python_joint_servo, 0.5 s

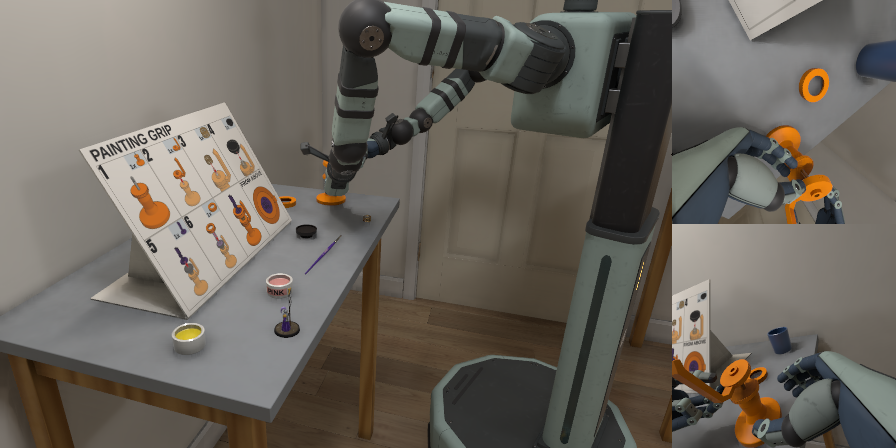R joints 80 12 53 76 -20 1 -16, 526 141 875, -25 87 -42, 96 27 -1, 48, tips 13 9 105, 18 70 106, 3 70 105, -10 70 102. L joints 115 50 0 110 -36 2 80, 497 238 886, 67 -74 4, -9 -3 100, 13, tips 13 -27 104, 19 -52 105, 5 -53 105, -9 -34 55. Torso joints 744. Base. Camera -244 1151 1258, 57 -72 -40, -78 -62 0
right.servo_j([1.401, 0.210, 0.922, 1.322, -0.352, 0.013, -0.273])
right.gripper.move(0.048)
right.move_thumb(0.013, 0.009, 0.105)
right.move_index(0.018, 0.070, 0.106)
right.move_middle(0.003, 0.070, 0.105)
right.move_ring(-0.010, 0.070, 0.102)
left.servo_j([1.999, 0.871, 0.009, 1.926, -0.636, 0.037, 1.405])
left.gripper.move(0.013)
left.move_thumb(0.013, -0.027, 0.104)
left.move_index(0.019, -0.052, 0.105)
left.move_middle(0.005, -0.053, 0.105)
left.move_ring(-0.009, -0.034, 0.055)
torso.move(0.744)
base.move(0.000, 0.000, 0.000)

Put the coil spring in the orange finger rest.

right.servo_j([1.400, 0.210, 0.922, 1.320, -0.352, 0.012, -0.272])
right.move_index(0.018, 0.070, 0.105)
right.move_middle(0.003, 0.069, 0.105)
right.move_ring(-0.010, 0.071, 0.102)
left.servo_j([2.117, 0.930, -0.107, 1.978, -0.635, -0.017, 1.363])
left.move_middle(0.005, -0.053, 0.106)
